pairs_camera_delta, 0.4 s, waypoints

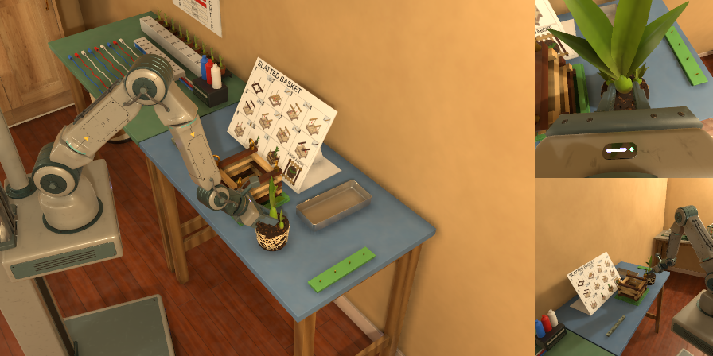R 9 113 1668, 68 31 67, 41 60 -69, 30. Base. Camera 1298, -2 -75 -66

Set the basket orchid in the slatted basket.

position x=-1 y=-32 z=-27 rotation rx=+0.1 ry=+0.0 rz=+0.0 grip=-30 | base forward=+0 left=+0 turn_left=+0.0
